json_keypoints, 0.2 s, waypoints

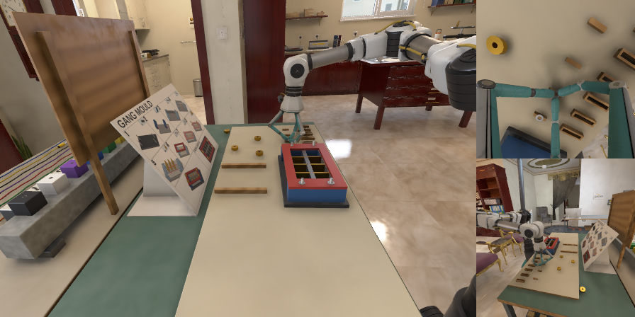R 325 -609 0, 4 -1 -100, -98 21 -5, 9, tips 0 -9 166, 11 6 167, -10 5 167. Base. Camera 605 230 417, -8 -88 -47, -99 12 -6
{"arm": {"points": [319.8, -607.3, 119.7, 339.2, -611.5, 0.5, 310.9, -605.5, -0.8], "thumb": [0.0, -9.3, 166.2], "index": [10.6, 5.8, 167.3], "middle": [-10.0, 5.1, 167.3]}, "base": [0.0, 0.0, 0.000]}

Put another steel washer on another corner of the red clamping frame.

{"arm": {"points": [320.9, -604.0, 152.1, 336.1, -607.4, 32.7, 316.5, -603.2, 31.7], "thumb": [0.0, -2.4, 162.5], "index": [-0.9, -0.4, 160.9], "middle": [1.4, -0.8, 160.9]}}
